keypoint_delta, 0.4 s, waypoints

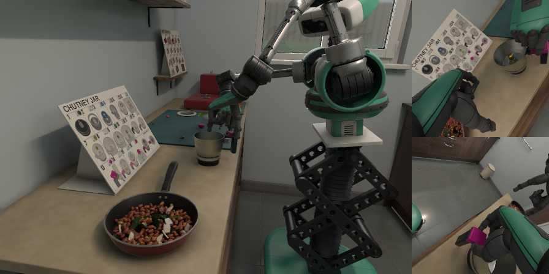R 110 324 1035, -6 100 -6, 23 -5 -97, 17, tips 15 24 124, 15 67 125, 7 45 63, -10 43 56, -22 42 51. L 60 261 838, -1 100 -1, 82 1 -58, 60, tips 15 4 124, 15 -98 125, 7 -43 74, -10 -40 66, -21 -40 60. Base. Camera 1244, 1 32 95, 100 -3 0

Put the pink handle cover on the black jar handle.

R501504494502500496495503526t501517495i502484495m500500500r500499500l501500500 L500500500496500503504500498t500501500m500500500r500500500l499500499 B500500500
